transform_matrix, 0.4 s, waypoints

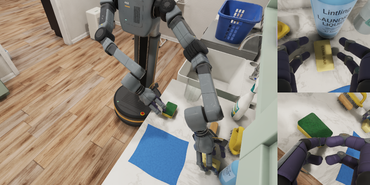R 538 473 44, -20 76 -62, 70 55 45, 0, tips 0 1 176, 22 13 130, -22 13 130, -22 -13 130. L 694 798 48, 9 60 -79, 99 -15 0, 75, tips 22 47 176, 22 -48 176, -22 -48 176, -22 48 176. Camera 1113 614 785, -60 -33 -73, -51 86 3
right matrix: -0.683 0.701 -0.203 0.538 0.342 0.553 0.760 0.473 0.645 0.450 -0.617 0.044; gripper: 0.000; thumb: 0.000 0.001 0.176; index: 0.022 0.013 0.130; middle: -0.022 0.013 0.130; ring: -0.022 -0.013 0.130
left matrix: 0.124 0.988 0.091 0.694 0.782 -0.154 0.604 0.798 0.611 -0.004 -0.792 0.048; gripper: 0.075; thumb: 0.022 0.047 0.176; index: 0.022 -0.048 0.176; middle: -0.022 -0.048 0.176; ring: -0.022 0.048 0.176

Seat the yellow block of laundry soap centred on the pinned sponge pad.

right matrix: -0.685 0.701 -0.200 0.538 0.346 0.554 0.757 0.473 0.641 0.450 -0.622 0.036; thumb: 0.000 -0.001 0.176
left matrix: 0.123 0.987 0.100 0.696 0.780 -0.158 0.605 0.799 0.613 0.004 -0.790 0.036; gripper: 0.076; index: 0.022 -0.048 0.175; middle: -0.022 -0.048 0.175; ring: -0.022 0.048 0.175
